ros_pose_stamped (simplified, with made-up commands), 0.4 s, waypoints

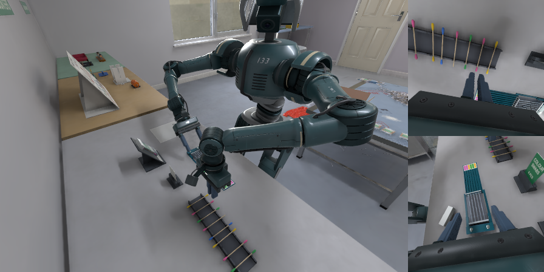R 408 -9 54, -1 70 -71, 100 2 0, 68. L 501 243 66, 0 -1 -100, 0 -100 1, 9. Base. Camera 718 544 558, -44 -68 -58, -83 56 -4
right_pose: {position: {x: 0.4083, y: -0.0094, z: 0.0538}, orientation: {x: -0.649, y: -0.659, z: -0.266, w: 0.272}}
right_gripper: {position: 0.0679}
left_pose: {position: {x: 0.5009, y: 0.2426, z: 0.0658}, orientation: {x: 1.000, y: 0.001, z: 0.001, w: 0.006}}
left_gripper: {position: 0.0088}
base: {forward: 0.0000, left: 0.0000, turn_left: 0.000}

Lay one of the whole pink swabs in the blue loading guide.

right_pose: {position: {x: 0.4069, y: 0.0127, z: 0.0228}, orientation: {x: -0.649, y: -0.659, z: -0.266, w: 0.272}}
left_pose: {position: {x: 0.5006, y: 0.2423, z: 0.0659}, orientation: {x: 1.000, y: 0.001, z: 0.001, w: 0.006}}
left_gripper: {position: 0.0104}
base: {forward: 0.0000, left: -0.0001, turn_left: 0.000}
